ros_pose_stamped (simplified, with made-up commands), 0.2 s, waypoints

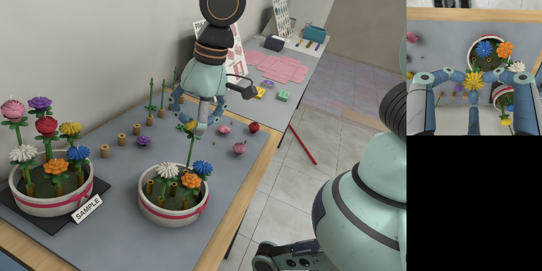R 367 161 188, 0 1 -100, 49 87 0, 34, tips 0 -27 132, 21 12 133, -22 11 132. Base. Camera 186 638 512, 26 -79 -55, -89 -42 18
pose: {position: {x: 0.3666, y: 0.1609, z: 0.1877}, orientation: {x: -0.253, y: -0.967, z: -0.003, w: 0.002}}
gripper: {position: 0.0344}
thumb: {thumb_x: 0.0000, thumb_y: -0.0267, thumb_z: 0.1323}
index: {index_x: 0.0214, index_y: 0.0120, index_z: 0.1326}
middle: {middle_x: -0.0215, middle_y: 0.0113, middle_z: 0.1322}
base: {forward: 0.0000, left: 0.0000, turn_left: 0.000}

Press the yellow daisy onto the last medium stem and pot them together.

pose: {position: {x: 0.3670, y: 0.1614, z: 0.1822}, orientation: {x: -0.256, y: -0.967, z: -0.008, w: 0.001}}
gripper: {position: 0.0195}
thumb: {thumb_x: 0.0000, thumb_y: -0.0246, thumb_z: 0.1306}
index: {index_x: 0.0168, index_y: 0.0096, index_z: 0.1296}
middle: {middle_x: -0.0160, middle_y: 0.0093, middle_z: 0.1298}
base: {forward: 0.0001, left: 0.0000, turn_left: 0.000}
